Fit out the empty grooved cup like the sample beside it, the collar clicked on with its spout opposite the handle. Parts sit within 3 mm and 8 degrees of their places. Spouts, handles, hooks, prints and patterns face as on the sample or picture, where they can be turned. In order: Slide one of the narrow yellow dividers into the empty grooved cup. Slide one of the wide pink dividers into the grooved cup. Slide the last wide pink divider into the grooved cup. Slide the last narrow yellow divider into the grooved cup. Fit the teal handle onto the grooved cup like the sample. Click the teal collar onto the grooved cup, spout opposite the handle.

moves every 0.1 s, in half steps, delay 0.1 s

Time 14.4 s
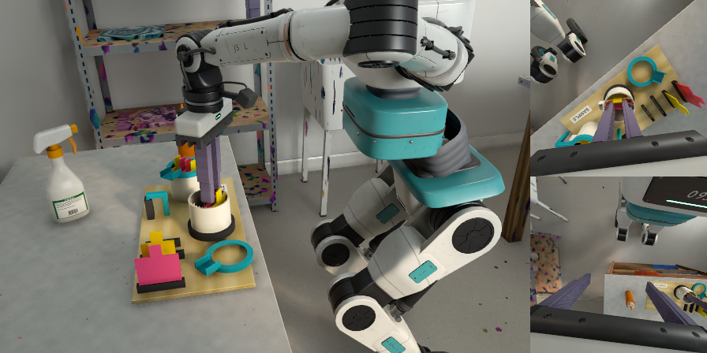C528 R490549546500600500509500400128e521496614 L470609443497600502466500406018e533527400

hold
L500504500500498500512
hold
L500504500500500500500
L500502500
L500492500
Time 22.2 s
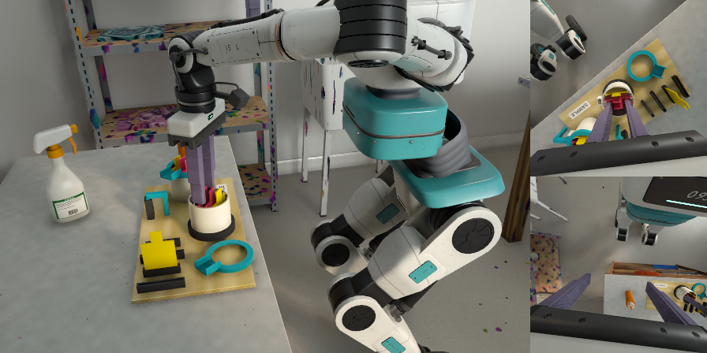C528 R490549546500600500509500400128e521496614 L467609444496600502467500406030e530527402

L499472499500502500503
L497470494500504500500
L492478485500514500500
L486492468499530499500
L478500450499546499500
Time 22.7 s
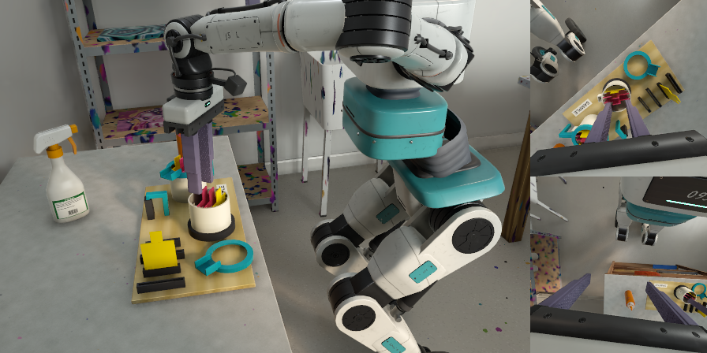C528 R490549546500600500509500400128e521496614 L466603443496600502462500408033e531526401

L469500436499560499500e496514496
L466500428499566499500e492512500
L466502425497568497500e489514503
L466502428496568499500e483516506
L466500430497568500500e485512508
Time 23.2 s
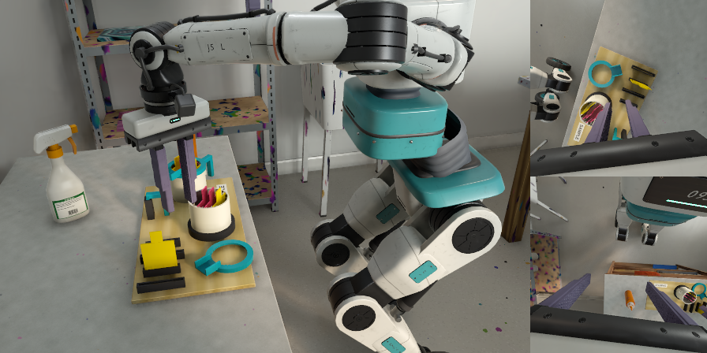C528 R490549546500600500509500400128e521496614 L458603425500600502419501441033e529530401

L472504442497558500500
L482514458497540500500
L488524475497524503500
L494532489
L499528499
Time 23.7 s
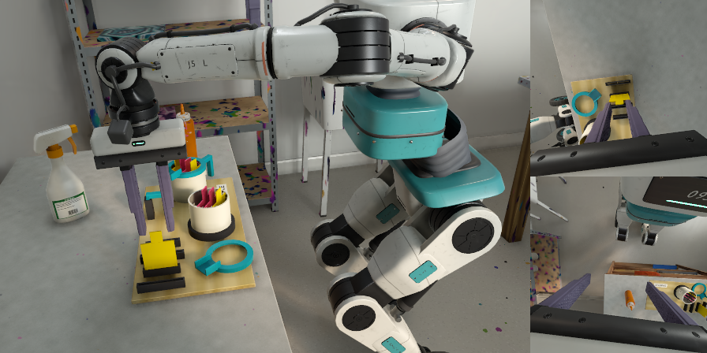C528 R490549546500600500509500400128e521496614 L451606411500600500401501483033e526534402

L500516500500500500500
L500504500
hold
hold
L500498500500500500481
hold
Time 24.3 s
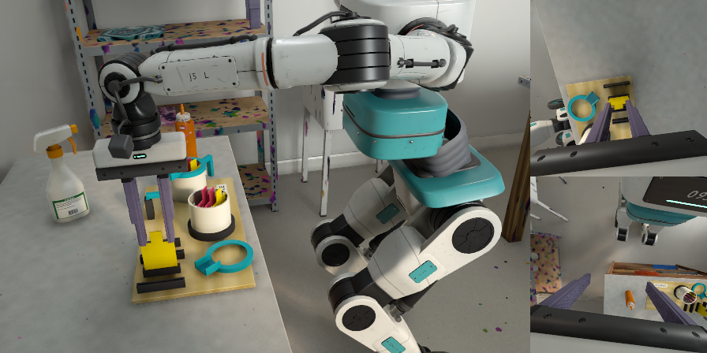C528 R490549546500600500509500400128e521496614 L451610411500600500401500484033e526536402

L500500500
hold
hold
hold
L500494500
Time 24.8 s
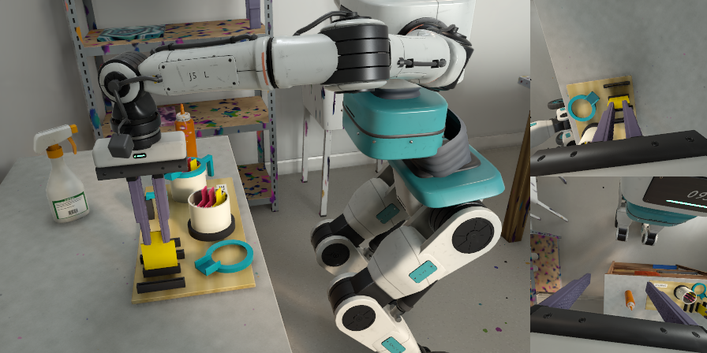C528 R490549546500600500509500400128e521496614 L451610411500600500401500484018e526536402

L500482500
L499462501500498500500
L502440504500496500500
L506432514500488500500e506464508
L511434529500474500500e506464508
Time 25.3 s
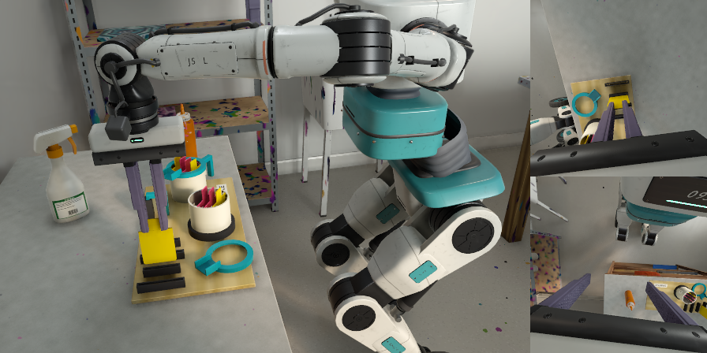C528 R490549546500600500509500400128e521496614 L451602411500600500402500482018e526533402

L517452546501460499500e510474504
L521476560503448500500e511482500
L524492566503442500500e513484498
L524498568504438501500e513484498
L525500570504436501500
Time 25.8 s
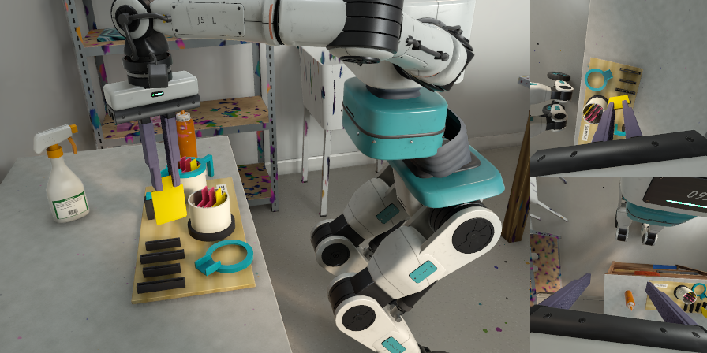C528 R490549546500600500509500400128e521496614 L456591425499600501416500445018e529526403

L527502568501438501500
L523500563501444501500
L519500553503450503500
L513500539503464500500
L506500522503480500500e499488507
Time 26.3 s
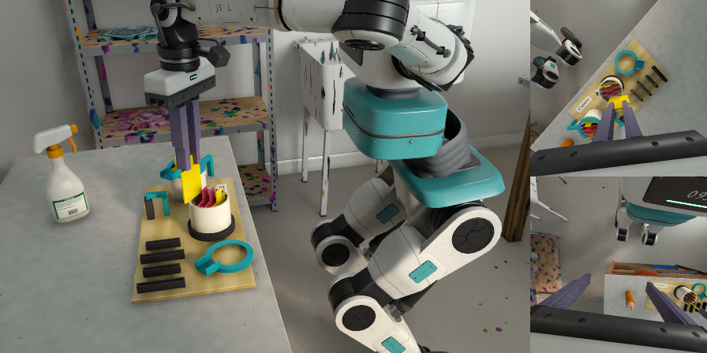C528 R490549546500600500509500400128e521496614 L463591442496600501457499410018e531522404

L503502508
L501502501500496500500
hold
hold
hold
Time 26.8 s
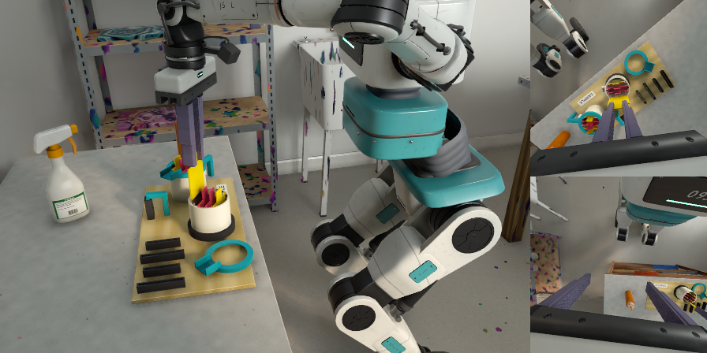C528 R490549546500600500509500400128e521496614 L464591445496600502467500406018e530520405

L500504500
L497508500499502499500
L497512500
L500516500
L500526500
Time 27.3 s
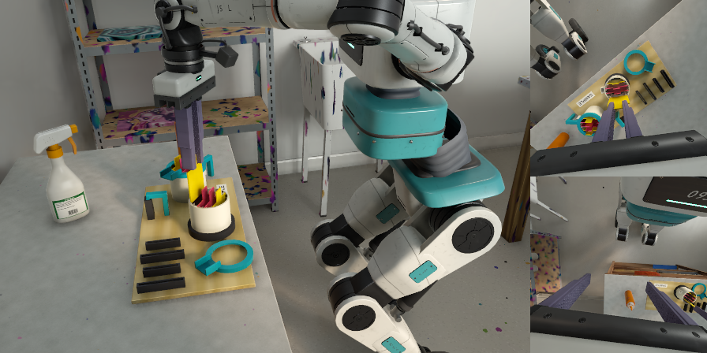C528 R490549546500600500509500400128e521496614 L463593445497600501466500406018e529521405

L500536500
L500548500
L500554500
L500550500
L500540500e496510499
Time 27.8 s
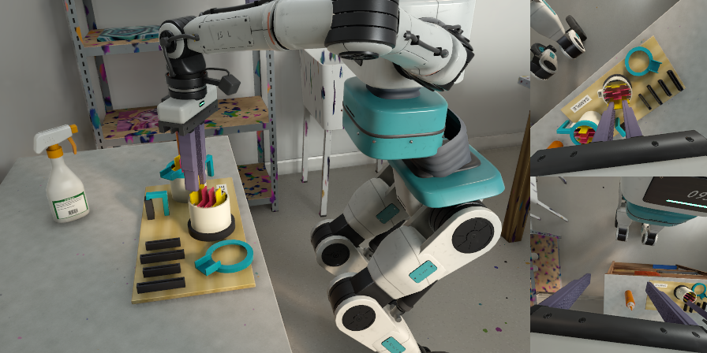C528 R490549546500600500509500400128e521496614 L463605445497600501466500406018e528525404

L500522500e499500501
hold
hold
hold
hold
L500504500500500500512
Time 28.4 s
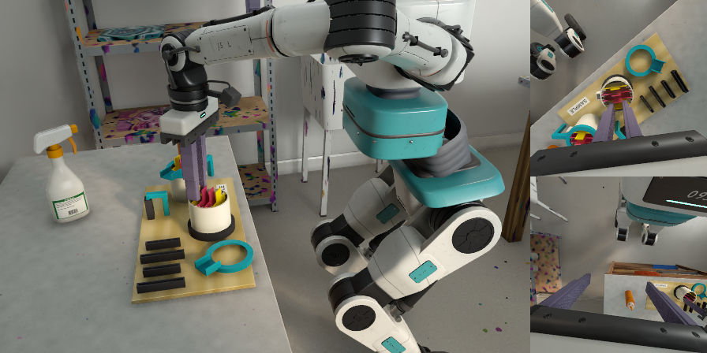C528 R490549546500600500509500400128e521496614 L463609445496600501466500406018e527526404

hold
hold
hold
hold
hold
L500494500
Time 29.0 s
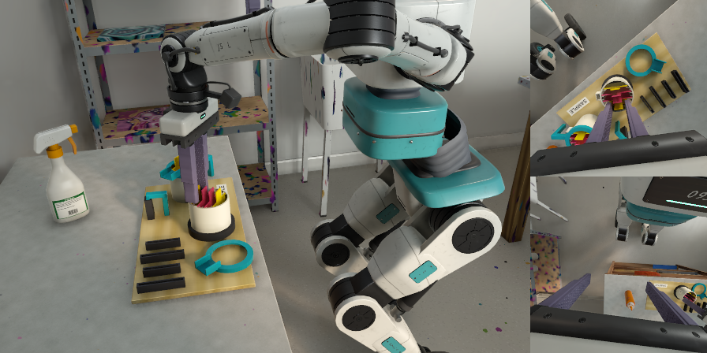C528 R490549546500600500509500400128e521496614 L463609445496600501466500406030e527526404

L500484500
L500474500500500500496
L500468500
L499474501500498500500
L496488502500496500500
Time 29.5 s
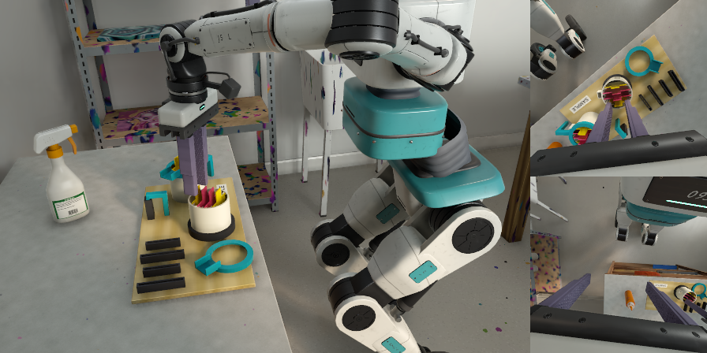C528 R490549546500600500509500400128e521496614 L463604445496600501466500406030e528525404

L483498506501490499500
L465500517500476497500
L446504526500464497500
L430510534500454497500e439500566
L430524534500452497500
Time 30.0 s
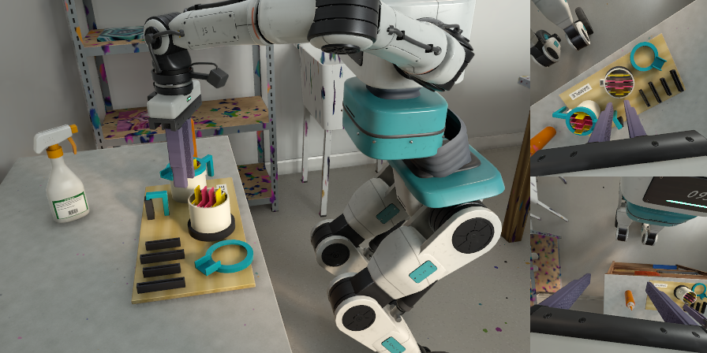C528 R490549546500600500509500400128e521496614 L456603449498600501483500401026e521524410

L440546529499458499500
L458554518499470499500
L479546508500486500500
L492528503500496503500
hold
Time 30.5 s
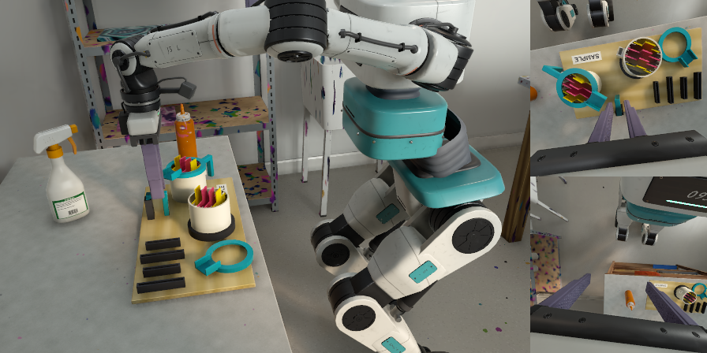C528 R490549546500600500509500400128e521496614 L442614455501600500515500401026e509530424

L500502500500500500500
hold
hold
L500500500500500500483
hold
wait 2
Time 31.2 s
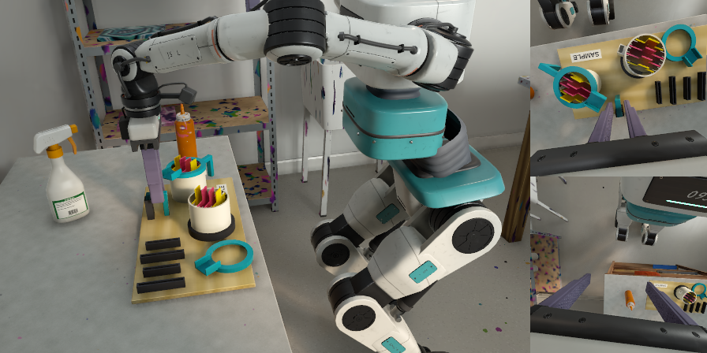C528 R490549546500600500509500400128e521496614 L442615455500600500516500401026e508531424

hold
hold
L501492499
L501480499
L500464500
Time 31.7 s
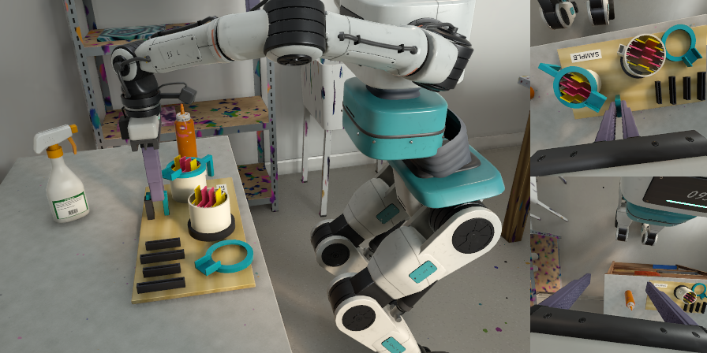C528 R490549546500600500509500400128e521496614 L442614455500600500516500401011e508531424

L503450500500498500500e509472503
L510452501500490500500
L523470502500478500500
L537488504501464499500
L551496507501452499500
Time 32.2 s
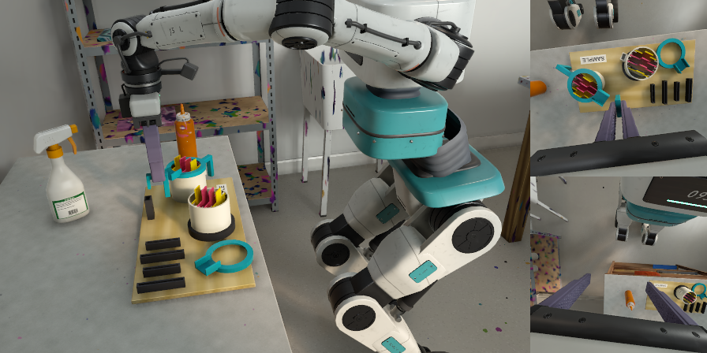C528 R490549546500600500509500400128e521496614 L445604455500600500524500403011e511525423

L561500508501442499500e531490464
L565500506500438497500
L565500506503438497500
L565500509503436497500e534498463
L562500506503440497500e531502466
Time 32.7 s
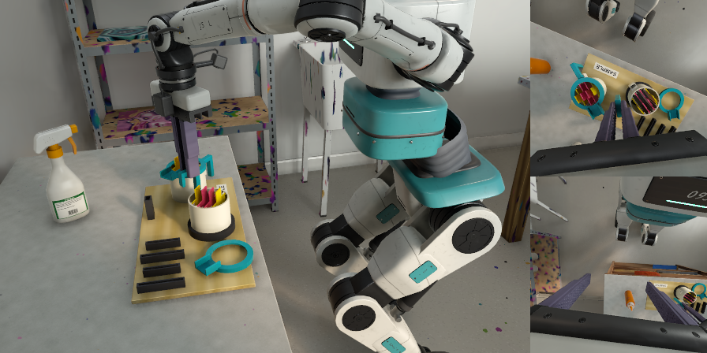C528 R490549546500600500509500400128e521496614 L461604457501600501570501429011e520521414

L554500507501448499500
L541504506501460499500
L524512503501474499500
L513518501500488497500
L504522501
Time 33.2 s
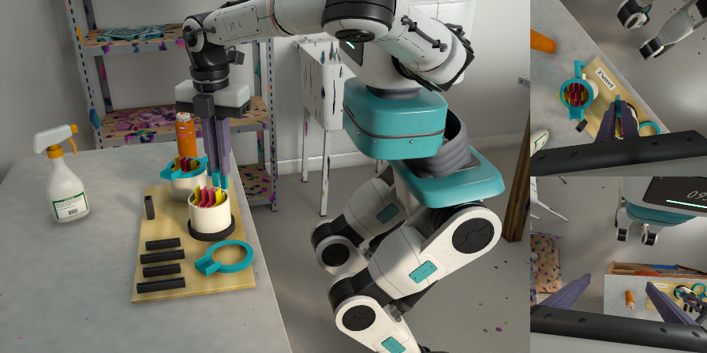C528 R490549546500600500509500400128e521496614 L474605459500600503594501465011e527520407

L500520500e494516495
hold
hold
hold
L500504500501498501500
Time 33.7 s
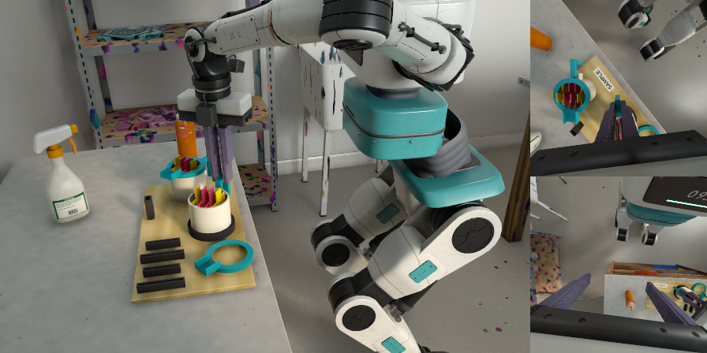C528 R490549546500600500509500400128e521496614 L474608459501600503594500466011e526523407

L500510500
L500512500
L500512500
L500514500
L500514500
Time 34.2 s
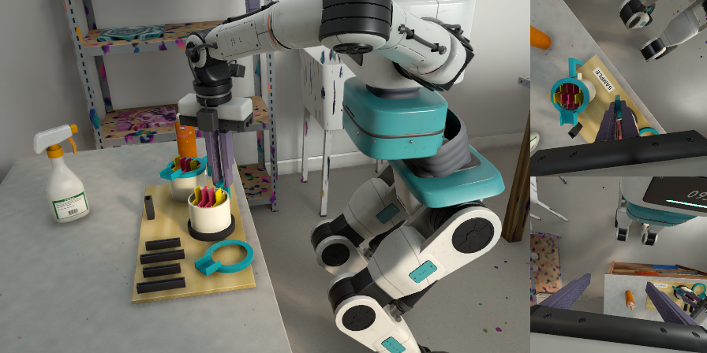C528 R490549546500600500509500400128e521496614 L474611459501600504594500467011e526524406

L500512500
L500512500
L500508500
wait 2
L500504500500500500513
hold
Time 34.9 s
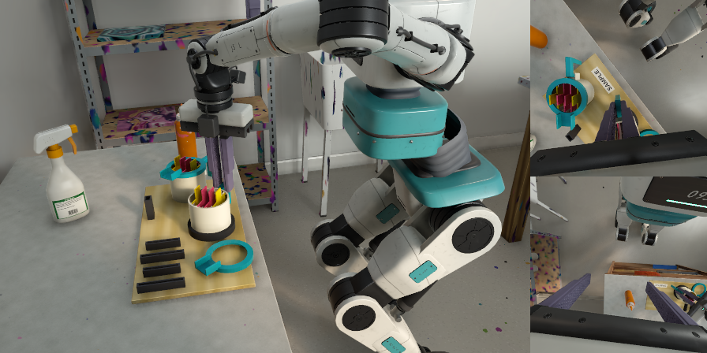C528 R490549546500600500509500400128e521496614 L474614459501600503594501467011e525525406

hold
hold
hold
L500498500
L500492500
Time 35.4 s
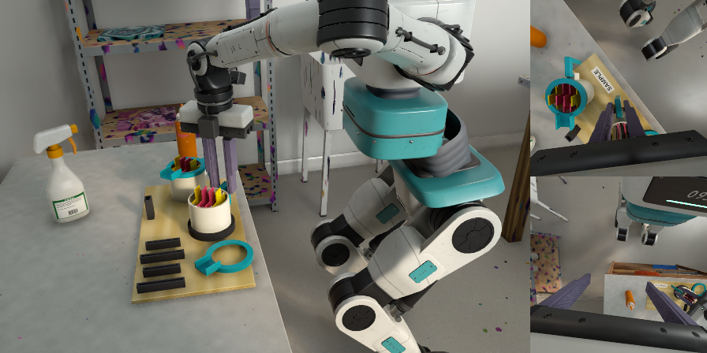C528 R490549546500600500509500400128e521496614 L474614459501600503594500467024e525525406

L500480500
L500464489500502500540
L503448470497504500540
L506450443497508500540
L511472415499512501540
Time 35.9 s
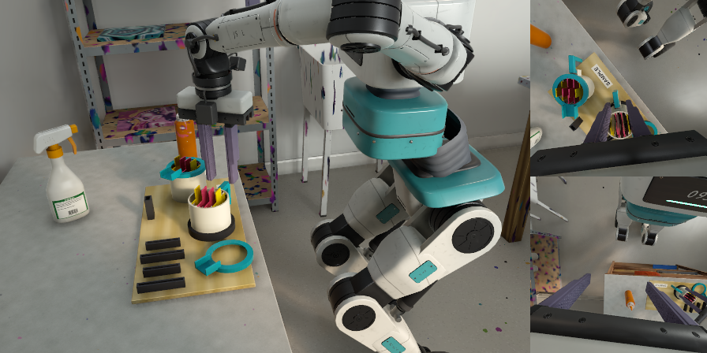C528 R490549546500600500509500400128e521496614 L475605454500600502594500465046e529523405

L513492395499514501540
L514500385497514500538
L512512393496514499500
L511534409496512499500
L508558436497508500500e525548476
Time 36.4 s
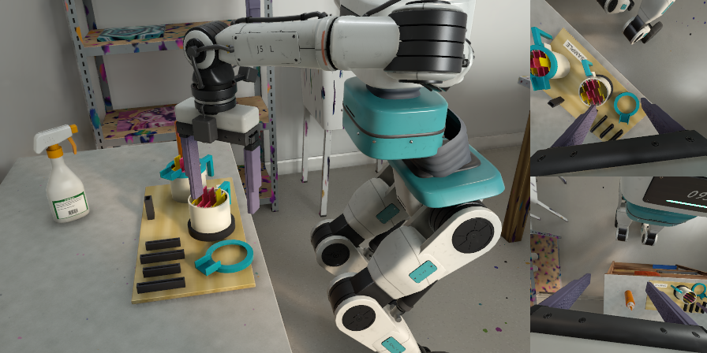C528 R490549546500600500509500400128e521496614 L478605426500600501588501453102e544530392

L503576467
L501570487497502500500
L500548497
L501526501
hold
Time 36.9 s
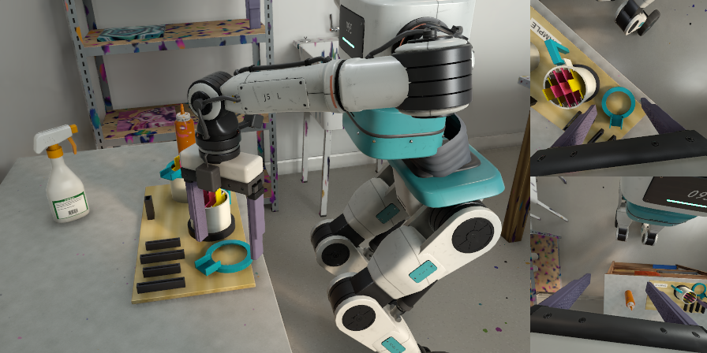C528 R490549546500600500509500400128e521496614 L479621419500600500587500450102e546539389

hold
hold
L499502499
L499508499
L500516500
L500520500
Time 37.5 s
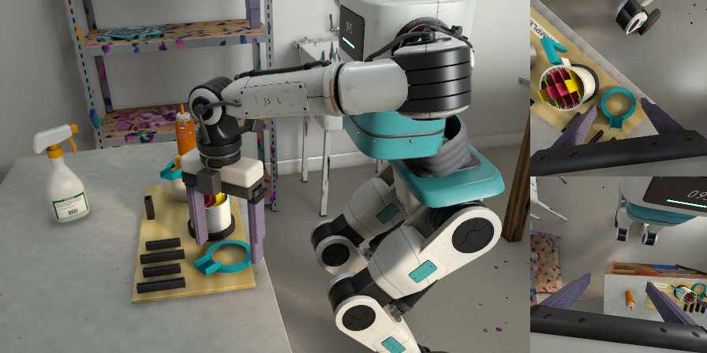C528 R490549546500600500509500400128e521496614 L479623419500600500587500450102e546540389

L499516501
L499510501
L500506500
hold
hold
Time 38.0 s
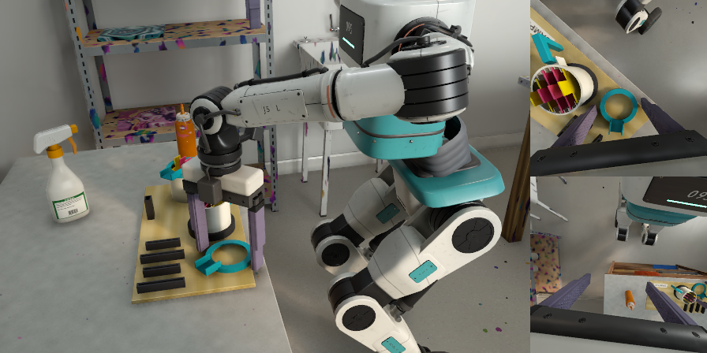C528 R490549546500600500509500400128e521496614 L479626420500600500587500450102e545541389

hold
L500498500500500500460
L500500500500500500460
L500500500500500500460
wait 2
L500500500500500500460
L500500500500500500490
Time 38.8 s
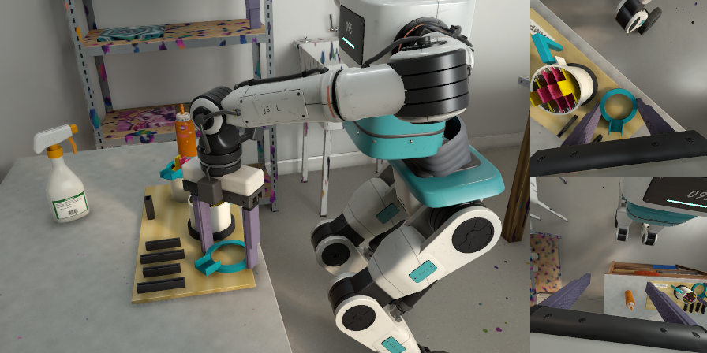C528 R490549546500600500509500400128e521496614 L479626419500600500587500450081e545541389

L500500500500500500490
L500492500500500500490
L500480500
L500458500
L500432500
L497416506500498500500e504474504
L495416514500492500500e497468509
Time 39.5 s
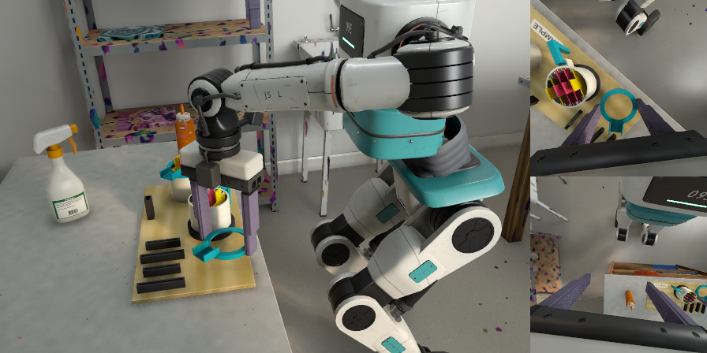C528 R490549546500600500509500400128e521496614 L479616419500600500587500450081e547539389

L486436536501480499500e478466518
L473464565501466499500
L463486583500458500500
L462498588500456500500
L470502570500464500500
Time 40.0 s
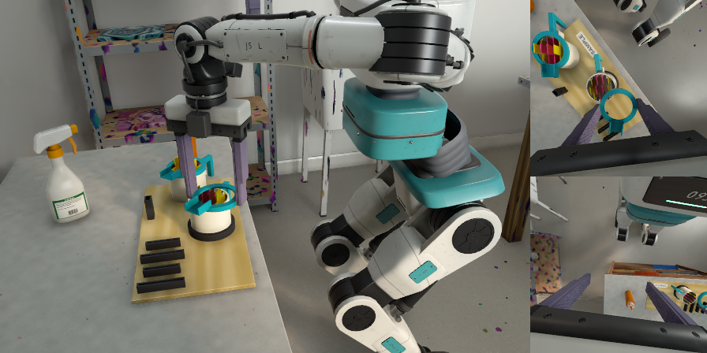C528 R490549546500600500509500400128e521496614 L473602433500600500596500472081e538530395

L480502542501478501500
L491500519501488501500
L497500506
hold
hold
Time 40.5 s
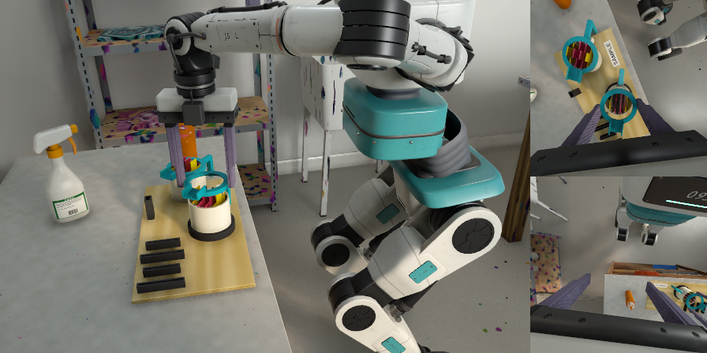C528 R490549546500600500509500400128e521496614 L469602443500600500600500491081e530528401

hold
hold
hold
L501500499
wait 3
L500504500501498499500
L500510500506498497500
L500522500510498495500
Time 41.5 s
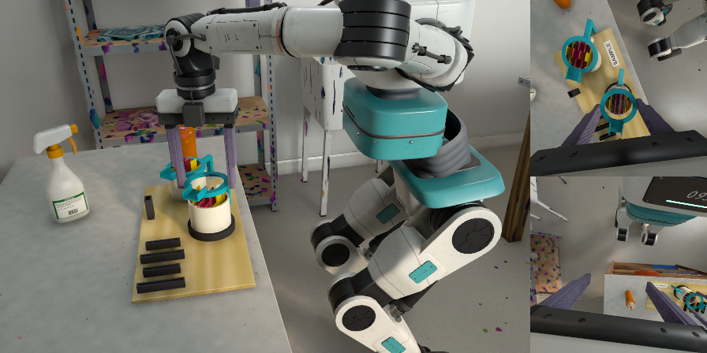C528 R490549546500600500509500400128e521496614 L469603443501600501600499492081e530528401

L499530499510500495500e498512496
L499526499508500497500
L500516500
L501508501503500500500
L502504504500500500500
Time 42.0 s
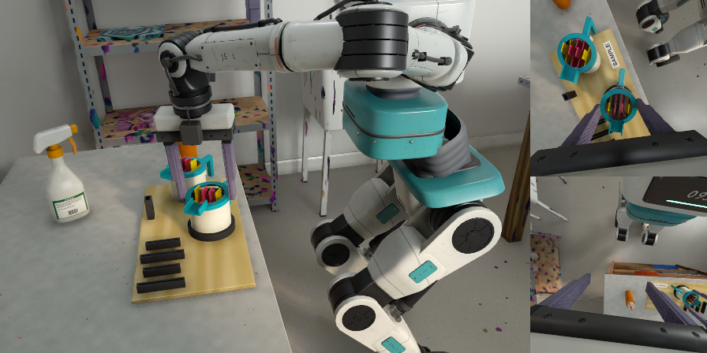C528 R490549546500600500509500400128e521496614 L469609443504600508600497492081e530531400

L502506504492500503500
L500508500483500506500
L500506500487500505500
L500506500
hold
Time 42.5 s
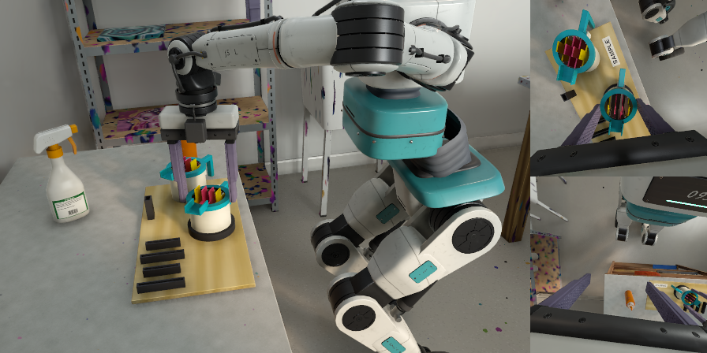C528 R490549547500600500509500400128e521496614 L469610443500600500600500492081e529530401

hold
L500508500
L500514500
L501524501
L501534501
L501536501
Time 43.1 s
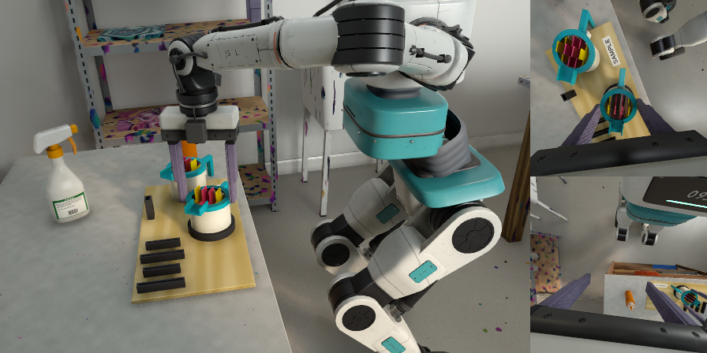C528 R491549547500600500509500400128e521496614 L469610443500600500600500492081e529530401

L501540501
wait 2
L501528501
L501514501
L501502501
L501494501
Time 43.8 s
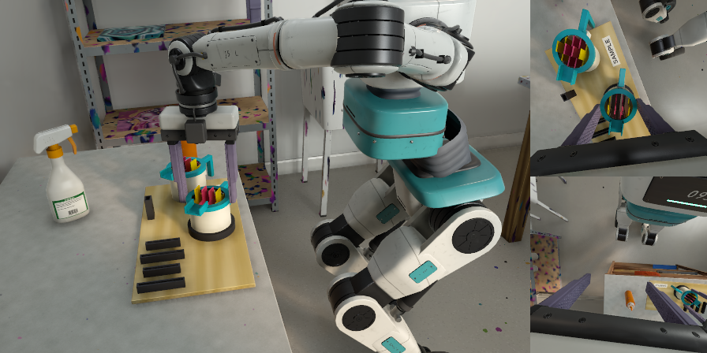C528 R490550547500600500509500400128e521496614 L469610443500600500600500492081e529531401

L501488501
L500486500
L500492500500500500500
hold
hold
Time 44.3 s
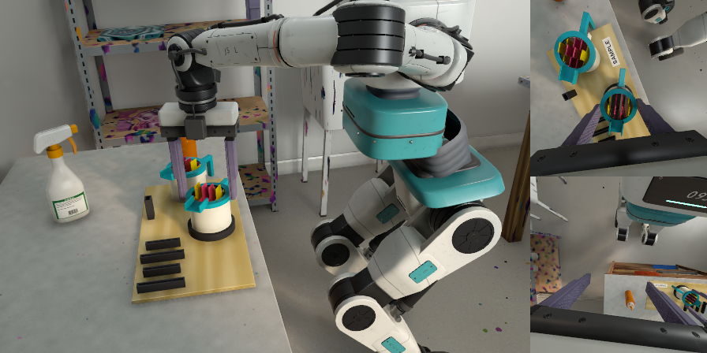C528 R490549546500600500509500400128e521496614 L469609443501600500600499492081e529530401

hold
L500504500
L500508500e497496503
L500508500
L500504500500500500522
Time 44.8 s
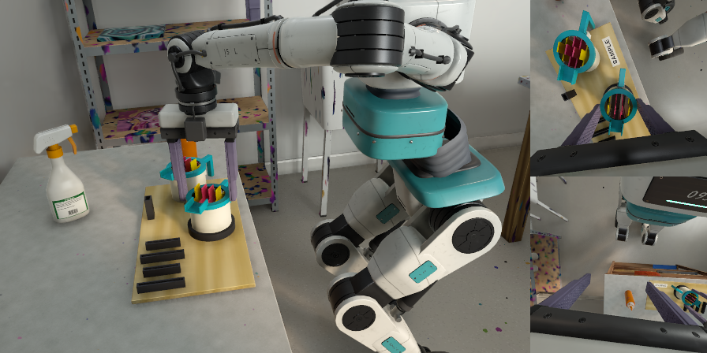C528 R490549546500600500509500400128e521496614 L469610443501600500600499492081e529530401

L500504500
hold
hold
hold
hold
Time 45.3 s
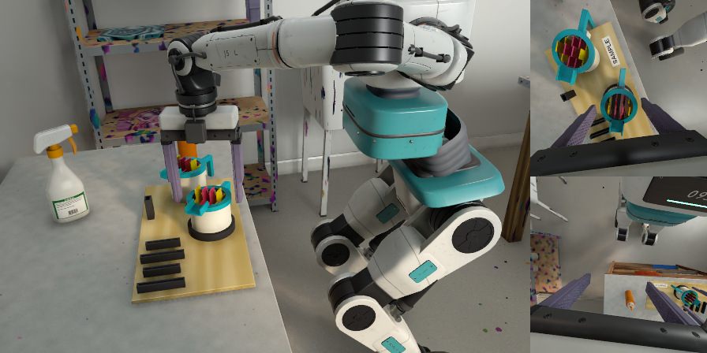C528 R490549546500600500509500400128e521496614 L469610443501600500600499492103e529530401

L501498501
L504492501
L510480501
L528458505
L547436508
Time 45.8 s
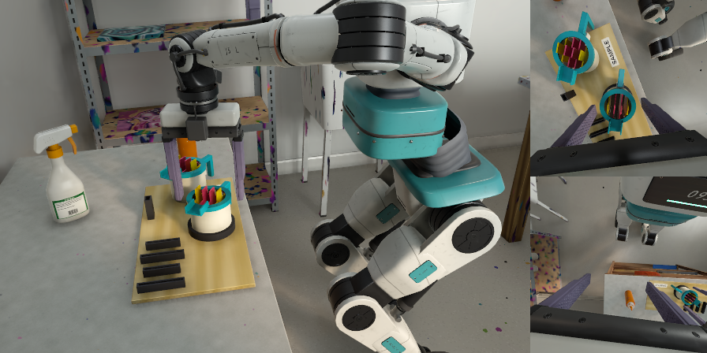C528 R490549546500600500509500400128e521496614 L470608444501600500600499492103e530529401

L550424508
L544422508e534472493
L527424503e523470502
L513428501
L503450500
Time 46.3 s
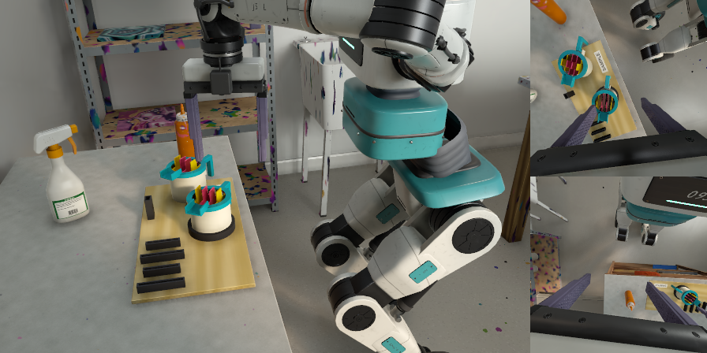C528 R490549546500600500509500400128e521496614 L481589445500600500600500492103e539523398

L500472500
hold
L499498501
hold
hold
